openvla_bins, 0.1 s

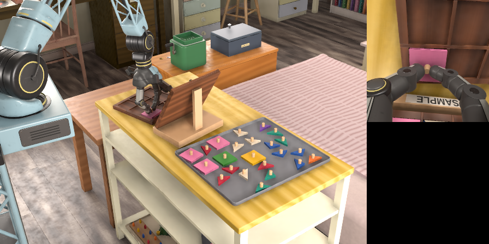R -129 -61 1943, 11 87 49, 65 -43 62, 6, tips 0 -17 176, 30 126 156, 0 12 178, -30 125 156. Base. Camera 983, -4 -86 -51

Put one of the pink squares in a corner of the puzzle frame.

128 129 128 127 127 130 0 128 128 128 128 128 128 128 128 128 128 128 128 128 128 128
